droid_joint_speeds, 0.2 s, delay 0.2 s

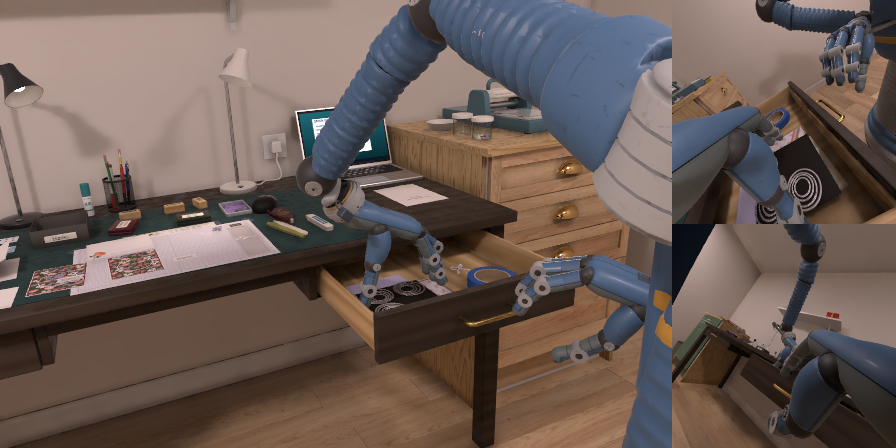R joints 82 13 28 135 -47 101 -53, 410 42 698, 56 50 -66, 54 38 75, 80, tips 27 22 198, 37 128 200, 7 128 199, -22 129 194. L joints 113 -9 -19 77 -108 69 42, 691 171 692, -4 -8 -100, 0 100 -8, 154, tips 26 18 196, 37 -168 198, 7 -170 199, -22 -170 193. Torso joints 113. Camera -235 701 1201, 88 -36 -32, -40 -91 -6

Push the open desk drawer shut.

[-0.07, -0.06, -0.01, -0.10, 0.05, -0.01, -0.05, 0.48, 0.000, 0.000, 0.000, 0.000, 0.000, 0.000, 0.000, 0.000, 0.000, 0.000, 0.000, 0.000, 0.33, 0.05, -0.02, 0.16, 0.03, 0.18, 0.01, 0.00, 0.000, 0.000, 0.000, 0.000, 0.000, 0.000, 0.000, 0.000, 0.000, 0.000, 0.000, 0.000, 0.000]
